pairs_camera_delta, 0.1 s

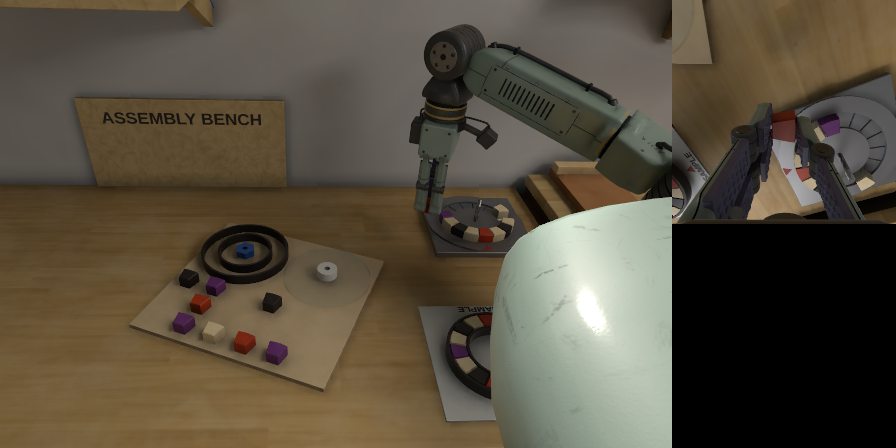R 162 -45 862, -4 83 56, 35 -52 78, 21. Base. Camera 543, 3 -82 -57

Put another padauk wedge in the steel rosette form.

position x=+39 y=-21 z=+25 rotation rx=+0.3 ry=+0.1 rz=-0.1 grip=-5 | base forward=+0 left=+0 turn_left=+0.0
